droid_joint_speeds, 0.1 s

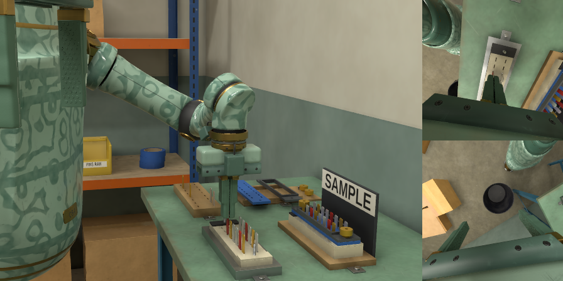R joints 19 136 -15 106 162 -94 29, 341 -482 337, 0 0 -100, 0 100 0, 110. L joints 63 22 -64 108 115 -140 60, 426 77 73, 0 0 -100, 92 40 0, 1. Torso joints 322. Base. Camera 528 -878 384, -14 97 -18, 99 14 1

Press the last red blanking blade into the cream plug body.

[0.00, 0.00, 0.00, 0.00, 0.00, 0.00, 0.00, 0.00, -0.06, -0.01, 0.03, -0.04, -0.08, 0.02, -0.07, 1.00, 0.000, 0.000, 0.000, 0.00]
